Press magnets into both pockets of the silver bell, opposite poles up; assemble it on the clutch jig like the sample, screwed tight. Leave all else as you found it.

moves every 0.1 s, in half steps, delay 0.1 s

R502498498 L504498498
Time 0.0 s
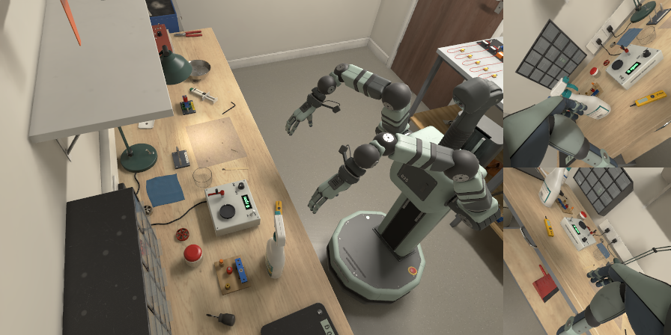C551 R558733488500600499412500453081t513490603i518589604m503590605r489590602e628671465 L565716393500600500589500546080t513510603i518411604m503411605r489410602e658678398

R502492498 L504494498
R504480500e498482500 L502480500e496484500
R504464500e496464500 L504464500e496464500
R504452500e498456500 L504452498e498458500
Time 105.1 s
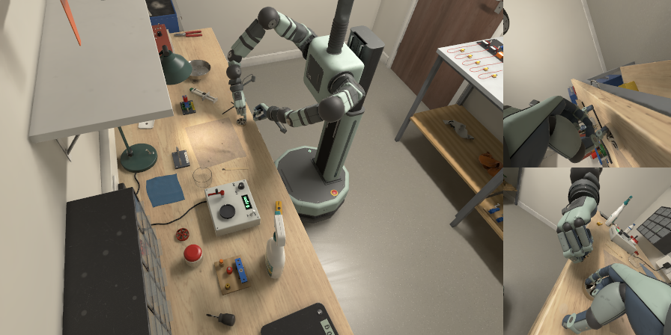C551 R500768548520598499505497400041t513503605i513575605m505537563r492534556e525675598 L509764537417556502498501400000t514467590i516456593m505463555r491465548e578689468

R502500502504500498500i499501500
R502500500
hold
hold
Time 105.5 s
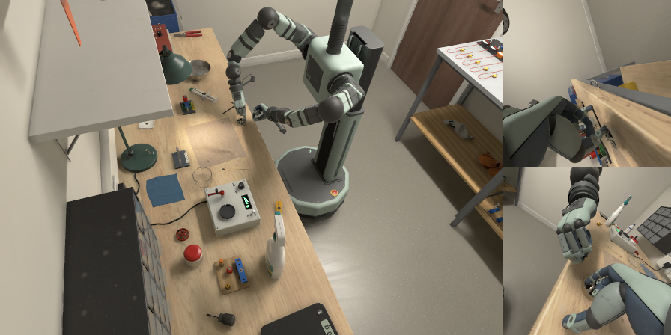C551 R499768548521598499505498400040t513503605i513575605m505537563r492534556e525675598 L508764536417556502498501400000t514467590i516456593m505463555r491465548e578689468

hold
R502496502504500500500
R502488502i501500500
R502480502 Lt501497499i501505496
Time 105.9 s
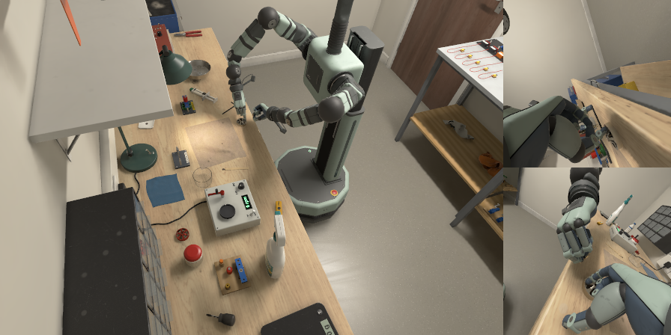C551 R500768548521598499505498400041t513503605i512576605m505537563r492534556e525675598 L509764537417556502498501400000t514467590i516456593m505463555r491465548e578689468

R504476502
R502474502
R502474502
R502484502
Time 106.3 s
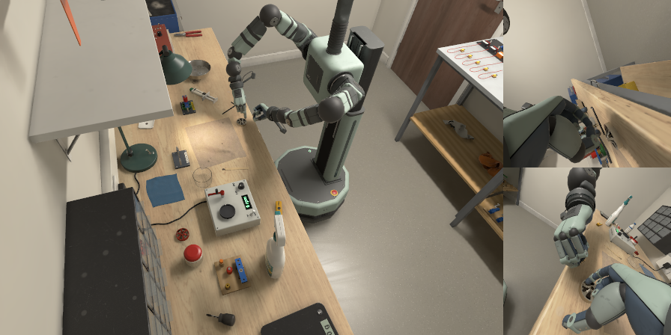C551 R500764548521598501505500400041t513503605i513576605m505537563r492534556e527672598 L509764536417556502498501400000t514468591i516456592m505463555r491465548e578689468

hold
hold
Lt501495497i501506496
Re485500524 Lt501493496i502508495m500499499
Re476498551 Lr500499499
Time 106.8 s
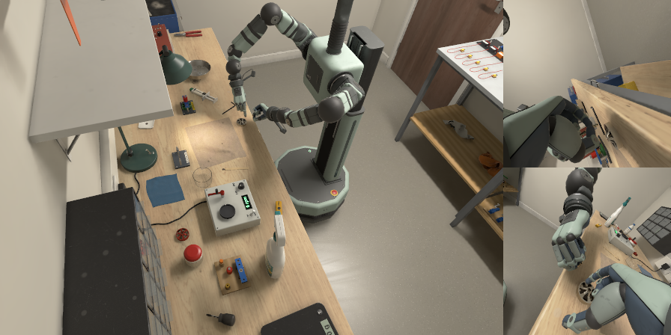C551 R500762548521598501505500400041t513503605i513576605m505537563r492534556e528671599 L509764536417556502498501400000t514468591i516456592m505463555r491465548e578689468

Re472502561 Lm500499498
Re473508559
Re473512557
R502496502e471518553
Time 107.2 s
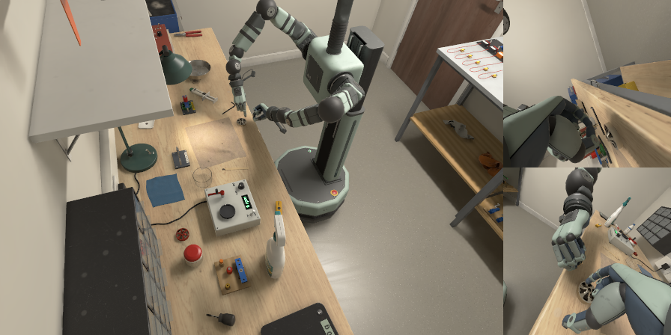C551 R500762548521598501505500400041t513503605i513576605m505537563r492534556e523671611 L509764537417556502498501400000t514468591i516456592m505462553r491464547e578689468

Re472522551
Re472528547
Re473534543
Re473538539
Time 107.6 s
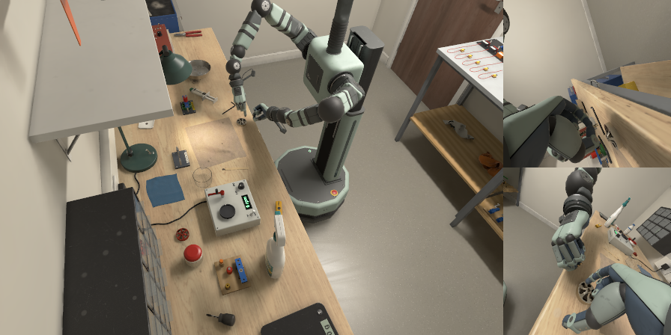C551 R500762548521598501505500400041t513503605i513576605m505537563r492534556e517675623 L509764537417556502498501400000t514468591i516456592m505462553r491464547e578689468

Re474540535
R502494502e481534528 L501494490499502494500
R500482502e494512515 L503484462497504475500
R502474500500504502500 L503478442497508461500
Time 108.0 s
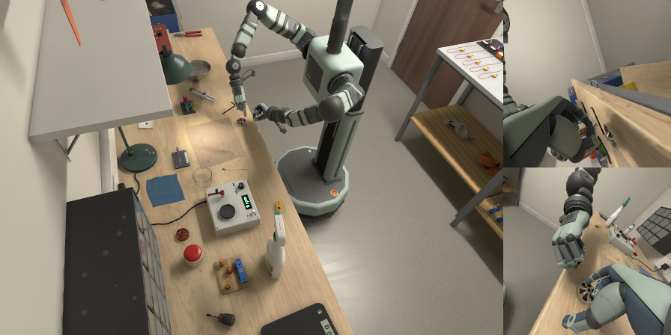C551 R500761549521598501505499400041t513503605i513576605m505537563r492534556e512683631 L509764536418557502498501400000t514468591i516456592m505462553r491464547e578687468

R502476498500514502500 L497484445496516451500
R500486496500530504500 L489494454494524447500
R495498493501546506500 L484500462491528444500
R495506489501556506500 L486504466489530444500
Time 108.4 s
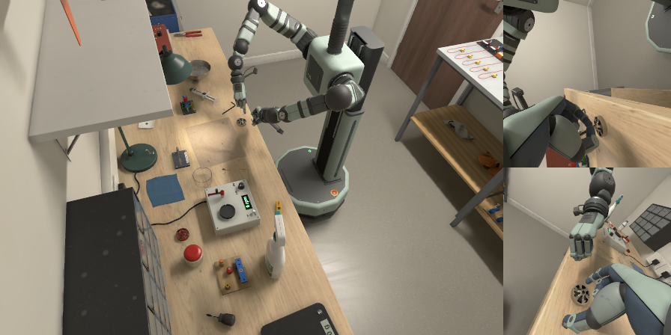C551 R500757548519598498493499400041t513503605i513576605m505537563r492534556e514680633 L508761524443582508486500401000t514468591i516456592m505462553r491464547e581678473

R497508488501562508500 L488504468486530446500
R499506488503564508500 L488504466484530448500
R499506488505562507500 L486504466480530449500
R497508488505562507500e516482435 L486504468476530451500
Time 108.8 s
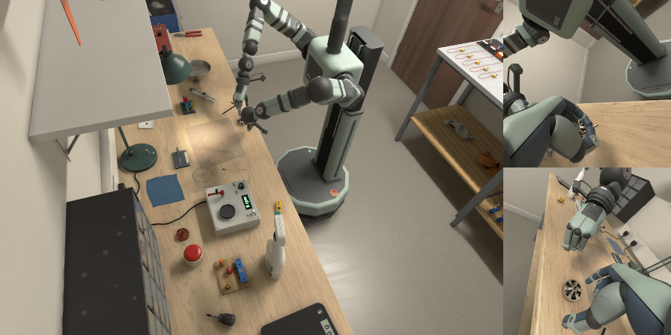C551 R498759545512599493450500414041t513503605i513576605m505537563r492534556e517676630 L506763517482598507465500406000t514468591i516456592m505462553r491464547e565680484

R497510488505564507500e520486420 L486506468474528450500
R498508486505564507500 L485506470474528452500
R498506484505564505500 L487508472473528458500
R498508484508564503500 L490510479474524467500
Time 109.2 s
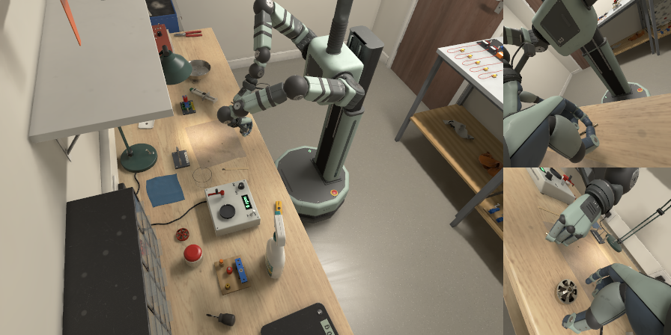C551 R497761542504600493416500446041t513503605i513576605m505537563r492534556e522672613 L503765509519597488445500417000t514468591i516456592m505462553r491464547e548692501

R498508486508564503500 L495516487481516478500
R499510488506560503500 L499524492490510487500
R499514490506548501500e516534431 L502530496495504495500
R499516494504534500500e504538452 L504526500
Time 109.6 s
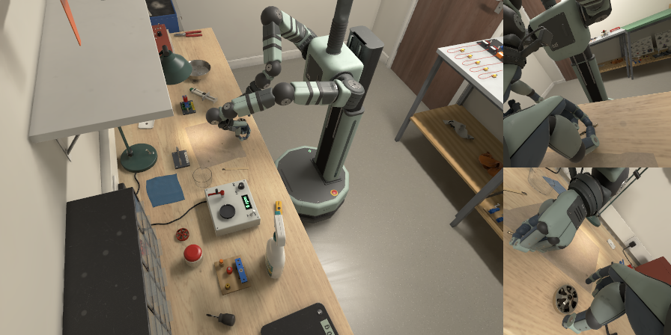C551 R495763539500600498400499491041t513503605i513576605m505537563r492534556e530674593 L502769505534590471434501425000t514468591i516456592m505462553r491464547e540708511

R500520498502518500500e495532473 L504514502
R502524502e494524485
R502524502
R502520502500500500500
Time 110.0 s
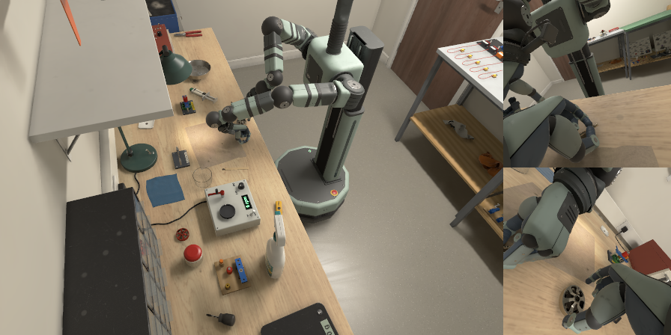C551 R495767538500600500400500507041t513503605i513576605m505537563r492534556e530680586 L502773505534589470434500425000t514468591i516456592m505462553r491464547e539711511

R502512502
Ri500497500
Rt500503500i500495500
Ri500495500
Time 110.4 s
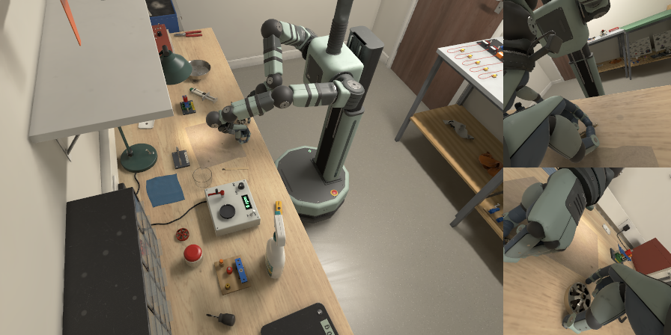C551 R495771538500600500400500507040t513503605i513575605m505537563r492534556e529682585 L502773505534589470434500425000t514468591i516456592m505462553r491464547e539711511

Ri500495500
Rt500502500i500495500
Rt500502500i500495500
Rt500502500i500495500
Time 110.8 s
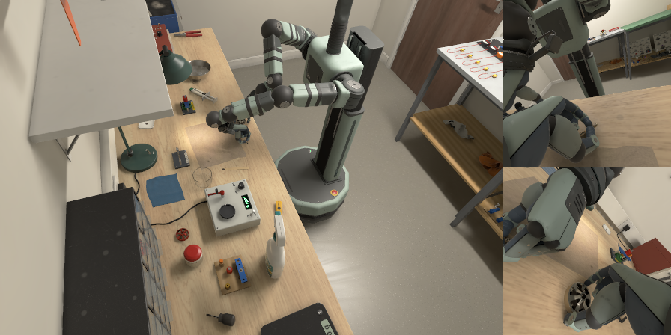C551 R495771538500600500400500507034t513506605i513569605m505537563r492534556e529682585 L502773505534589470434500425000t514468591i516456592m505462553r491464547e539711511

Rt500503500i500495500
Ri499500500
Rt500502500i500497500
R502498502t500507500i500492499m500500498r500500498
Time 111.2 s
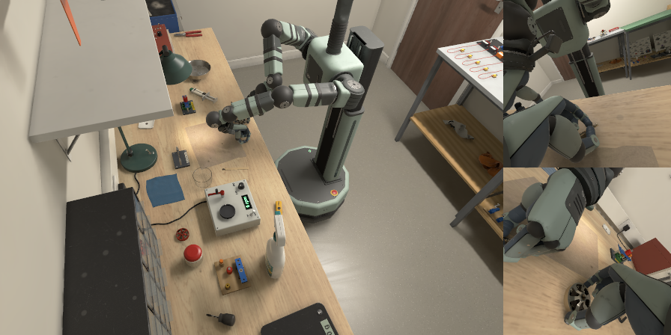C551 R495770538500600500400500507031t513507605i512566605m505537563r492534556e529681585 L502773505534589470434500425000t514468591i516456592m505462553r491464547e539711511

Rt501511499i502486498m500500497
Rt501512499r500500497
Rt501514498i502487497m500500497
Ri501487497m500500497r500500498
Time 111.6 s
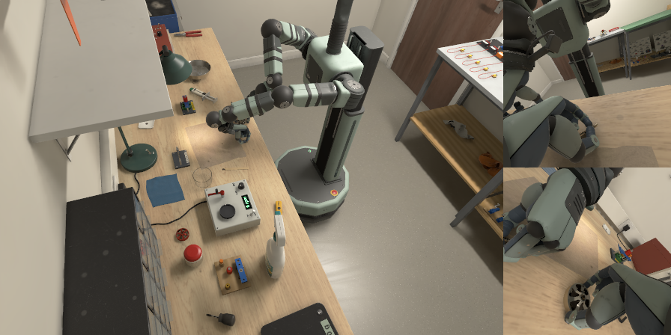C551 R495770538500600500400500507029t513508605i513564605m505537560r492534553e529681585 L502773505534589470434500425000t514468591i516456592m505462553r491464547e539711511

Rr500500498
Rm500500497r500500498
hold
Ri501487498m500500498r500500498
Rm500500498r500500498 L506498503
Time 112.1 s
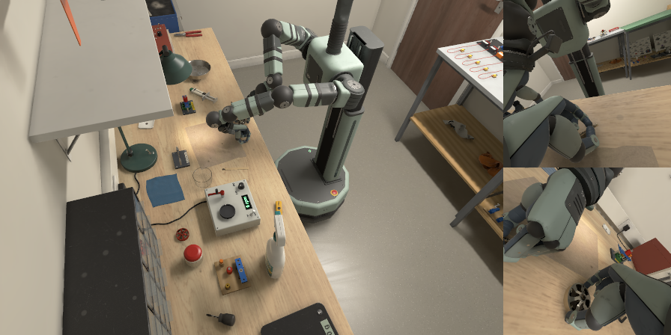C551 R495770538500600500400500507029t513508604i513563605m505537556r492534551e529681585 L502773505534589470434500425000t514468591i516456592m505462553r491464547e539711511

L508498503
hold
Rt500514499m500501498r500501499
L504498502
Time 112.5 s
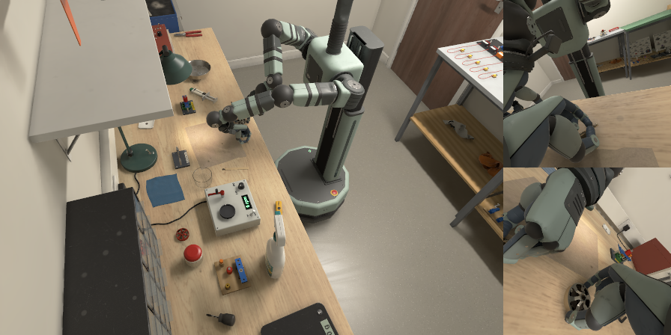C551 R495770538500600500400500507029t513508604i513564605m505537554r492534549e529681585 L502773505534589470434500425000t514468591i516456592m505462553r491464547e540710511

hold
L504502502
Rr500501499 L504506502
L502506502
L502504500
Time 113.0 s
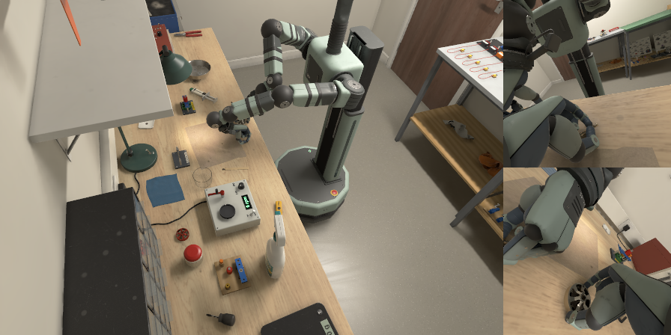C551 R495770538500600500400500507030t512508604i513564605m505538552r492535548e529681585 L502773505534589470434500425000t514468591i516456592m505462553r491464547e540711511

L504504500
L506506503
L504504502
L504504502
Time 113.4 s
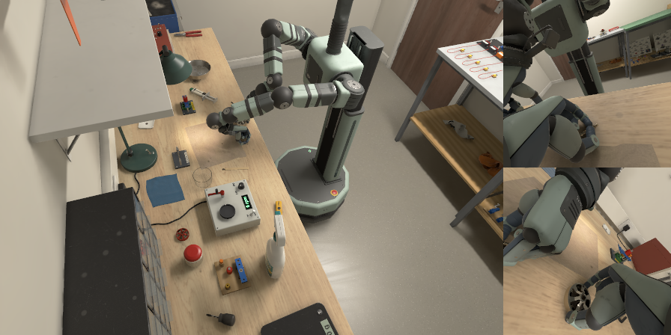C551 R495770538500600500400500507030t512508604i513564605m505538552r492536547e529681585 L502775505534589470434500425000t514468591i516456592m505462553r491464547e539712511

L504504502
L504498502
hold
hold
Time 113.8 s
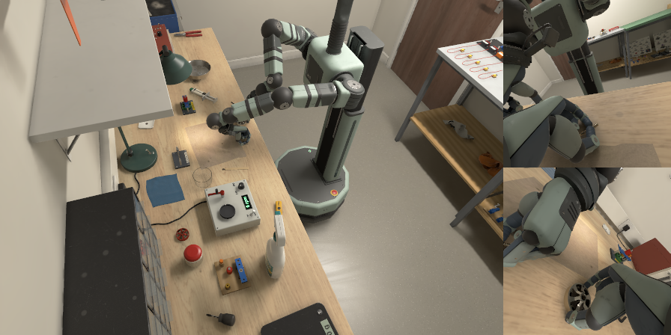C551 R495770538500600500400500507030t512508604i513564605m505538552r492536547e529681585 L502775505534589470434500425000t514468590i516456592m505462553r491464547e539713511

hold
hold
hold
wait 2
Lt501494498i501506496
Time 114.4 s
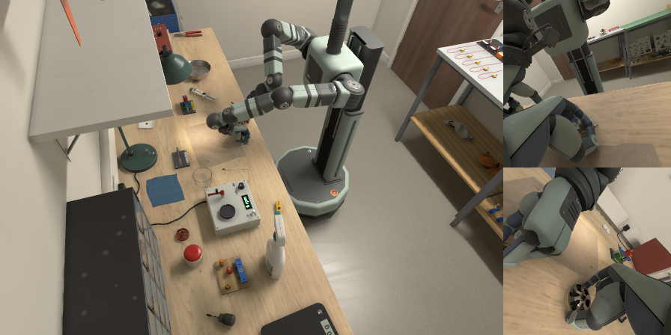C551 R495770538500600500400500507030t512508604i513564605m505538552r492536547e529681585 L502775505534589470434500425000t514468590i516456592m505462553r491464547e539712511

Lt500498499i500502498
Lt500501500i500499500
hold
Lt500502500i500499500
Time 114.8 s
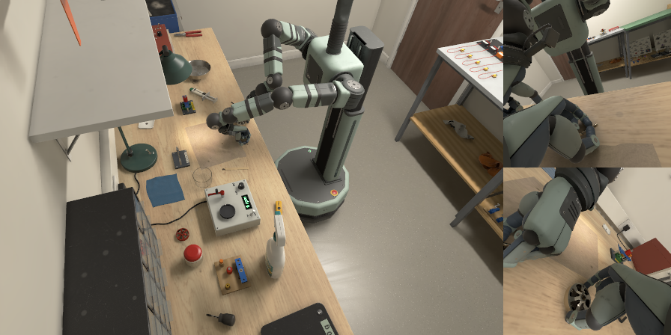C551 R495770538500600500400500507030t512508604i513564605m505538552r492536547e529681585 L502775505534589470434500425000t514468590i516456592m505462553r491464547e539712511

Lt500502500i500498500
Lt500504500i500497500
Lt500507500i499492500m500501503r500501502
Lt500506500m500502506r500501504
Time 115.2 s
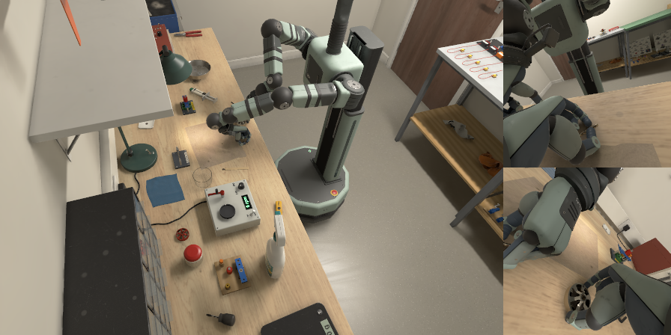C551 R495770538500600500400500507030t512508604i513564605m505538552r492536547e529681585 L502775505534589470434500425001t514471590i516453592m505462553r491464547e539712511

Lm500502506r500501504
Lt500501500m500501506r500501505
Lm500500504
Lt500499500m500499503r500501503
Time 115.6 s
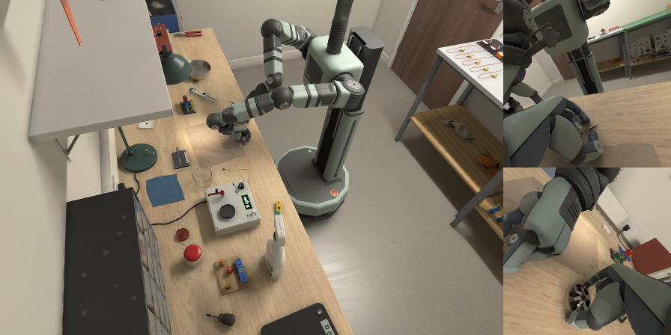C551 R495770538500600500400500507030t512508604i513564605m505538552r492536547e529681585 L502775505534589470434500425007t514476590i515447592m505464560r491465553e539712511

Lt500498500r500501502
hold
hold
R502498502500476500500 L504496502
R502498502500452500500 L504490502i500500499
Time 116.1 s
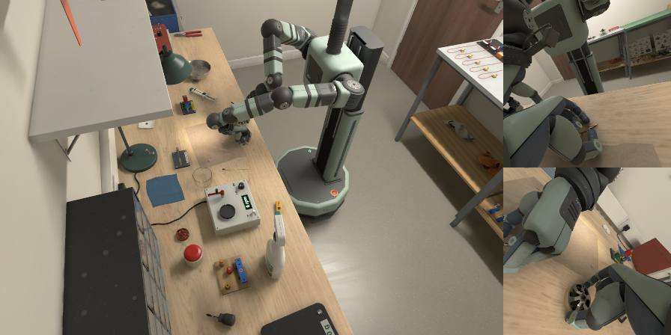C551 R495771537500600500400500505030t512508604i513564605m505538552r492536547e529681585 L502775505534589470434500425006t514474590i515447592m505463562r491466555e539712511

R500498504500444500500 L504484502
R500498504498442500500 L504478502500496500500
R502498502498442500500 L504470500502472502500
R502498500500444500500 L504466498505446507500
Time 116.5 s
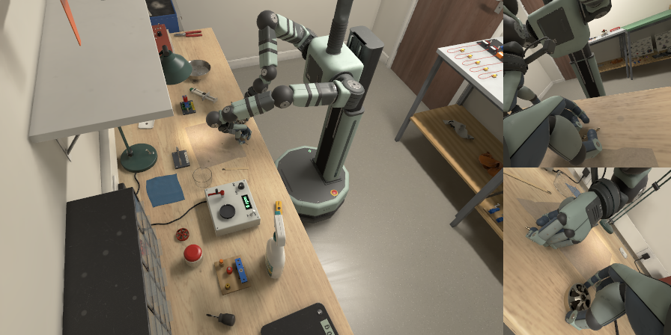C551 R495771538500600500407500463030t512508604i513564605m505538552r492536547e524678595 L502771505535589472437500422006t514474590i515447591m505463562r491466555e540710510

R502498500500444500500 L506474497505434509500
R502498500500442500500 L506484497501430506500
R502498502500442500500 L504490497499430506500
R500498502500442500500 L504494498500432504500
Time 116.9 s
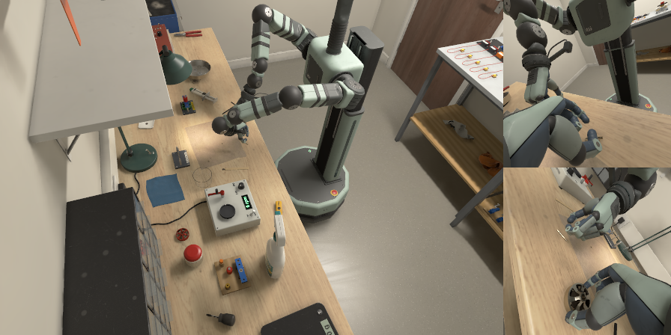C551 R495770538500600500431500427030t512508604i513564605m505538552r492536547e519677608 L503767505540592493483500402006t514474590i515447591m505463562r491466555e546701498

R500498502500442500500e475522541 L504496498502432504500
R502500502500442500500 L504498497500432504500
R500498500500444500500 L506496497498432504500
R502498500500444500500 L506496499497432506500
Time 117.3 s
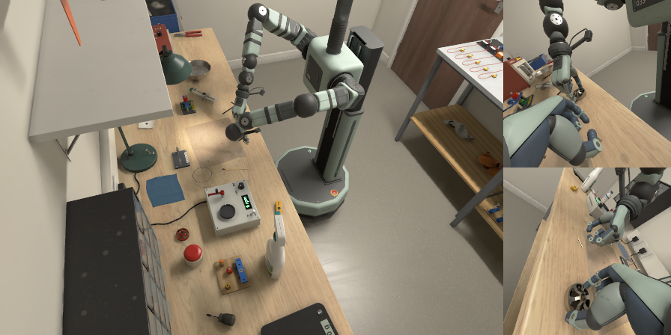C551 R495771538500600500469500405030t512508604i513564605m505538552r492536547e514680617 L503766504536593513534500406006t514474590i515447591m505463562r491466555e558696481

R502498502500442500500 L506496499497432506500e577518431
R502498502500442498500 L506498499498432504500
R500500502500444500500 L504498498498432504500
R500500502500444500500 L504496498496432503500
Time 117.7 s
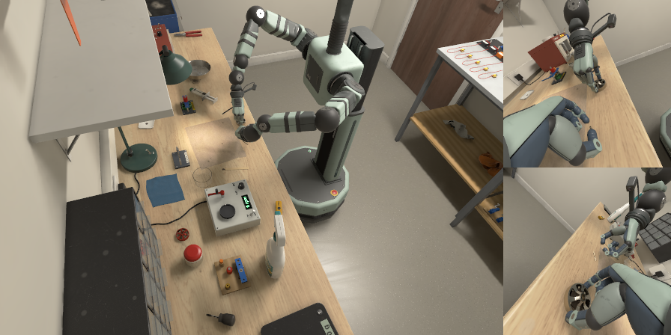C551 R495770538500600500512500401030t512509604i513564605m505538552r492536547e512684618 L504766504522594527577500436006t514474590i515447591m505463562r491466555e575698465

R502500502500444500500 L506496501496432502500
R502498502500444500500 L506496501496432502500
R502498502500442498500 L504498500496432502500e526506489
R502498502500442498500 L504496500496432500500
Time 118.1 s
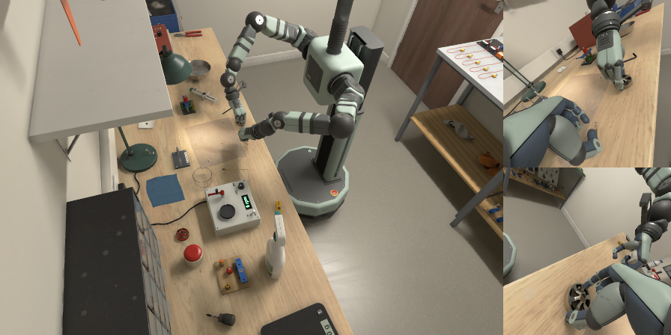C551 R495770538500600500553500415030t512509604i513564605m505538552r492536547e512687612 L504765503505595531598500482006t514474590i515447591m505463562r491466555e588699459

R502500502500444500500 L504498500496430500500
R502500502498444500500 L504496500494430499500
R502498502498444500500 L504496500494430497500
R502498504500444500500 L504496502496430498500
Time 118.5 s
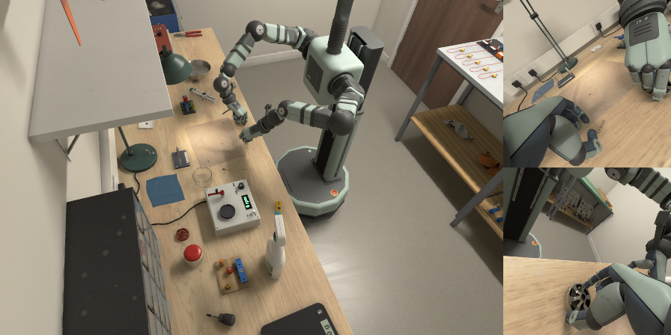C551 R494770537500600500584500445030t512509604i513564605m505538552r492536547e512693603 L504765503490596527594500534006t514474590i515447591m505463562r491466555e587696460

R502498504500444500500 L504496502496430498500e425460557
R502500502500448500500 L504496500496436498500
R502500502500468500500 L502496500496460500500
R504498502t500510499i501489498 L502498500498484500500
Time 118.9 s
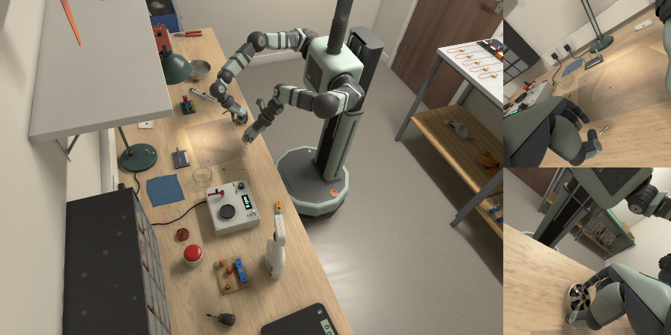C551 R494771537500600500598500482030t512509604i513564605m505538552r492536547e514701593 L504764503481596518568500573006t514474590i515447591m505463562r491466555e573687472

Rt500503500i500496500
R504498502500500500500t500499500i500501500
R502498502
Rt500499500i500501500
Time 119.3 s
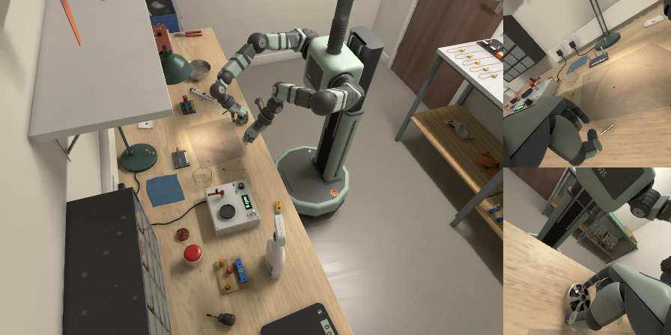C551 R494770538500600500599500484032t512507604i512565606m505538552r492536547e514701592 L505764502480596517566500576006t514474590i515447591m505463562r491466555e571686474

Ri500501500 L502498504
Rt500497500i500503500
Rt500494500i500508500m500499503r500499502
Ri500509500m500499506r500499504
Rt500497500m500499507r500498505
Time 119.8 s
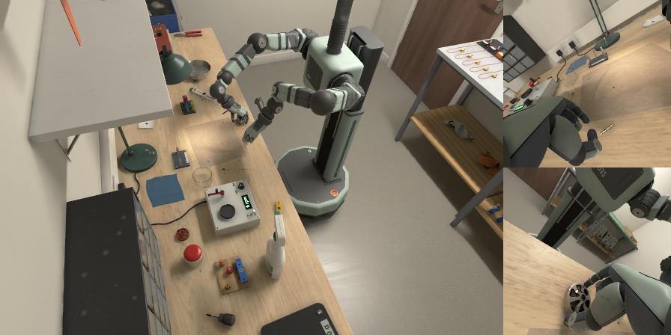C551 R494770537500600500599500484036t512504604i512569606m505538553r492535547e514702592 L505764503480597517566500575006t514474590i515447591m505463562r491466555e571686474

Rt501500500m500499506r500499505
Rt500502500m500500504r500499504
Rm500500503r500500503
Rt500501500
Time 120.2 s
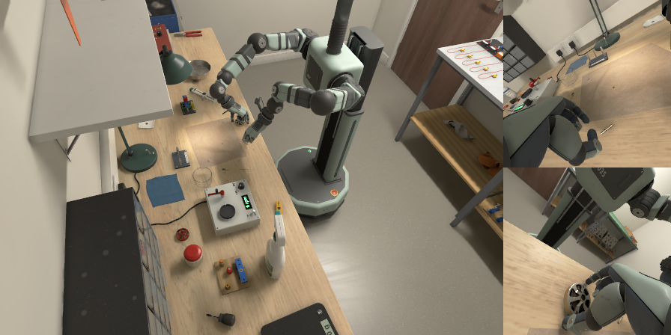C551 R494770537500600500599500484041t513502604i512575606m505536561r492534553e514702592 L505764503480597517566500575006t514474590i515447591m505463562r491466555e571686474

hold
hold
R502496502500504500500
R502484502500520500500
R502470504502536500500
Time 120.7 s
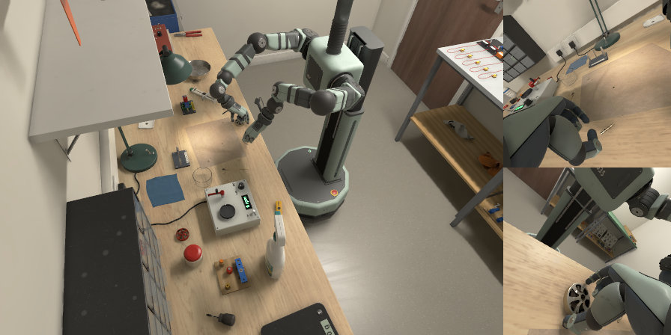C551 R494770537500600500598500481040t512503604i512575606m505536562r492534555e514701592 L505764502480597517566500575006t514474590i515447591m505463562r491466555e571686474

R497470506504548500500
R496478503504556498500
R494488503504560497500
R491492505504564497500
